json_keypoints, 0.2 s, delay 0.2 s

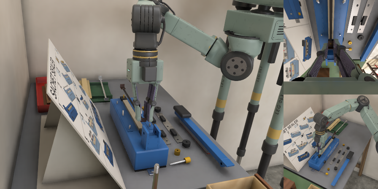R 664 90 876, 2 13 -99, -98 19 0, 15. Base. Camera 986 619 1201, -47 -79 -40, -87 48 7
{"arm": {"points": [661.4, 74.5, 995.4, 681.4, 87.0, 876.4, 647.3, 93.8, 876.5]}, "base": [0.0, 0.0, 0.000]}

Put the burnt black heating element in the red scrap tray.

{"arm": {"points": [651.1, -23.1, 1002.9, 663.4, -8.9, 883.9, 643.2, -5.2, 884.0]}}
